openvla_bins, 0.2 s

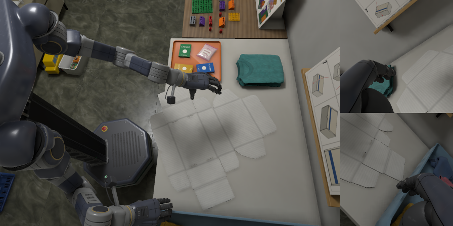R -63 333 708, 8 39 92, 98 -18 -1, 96, tips 15 -12 123, 21 106 124, 4 106 125, -13 107 122, -28 104 102. L 150 -79 832, 42 36 83, -91 20 37, 96, tips 15 12 123, 21 -106 124, 4 -106 125, -13 -107 122, -28 -104 102. Base. Camera 901, -8 -39 -92

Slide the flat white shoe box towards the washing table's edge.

128 128 128 128 128 128 255 128 128 128 128 128 128 128 128 128 128 128 128 128 128 128 130 118 154 129 119 127 255 128 128 128 128 128 128 128 128 128 128 128 128 128 128 128 128 128 128
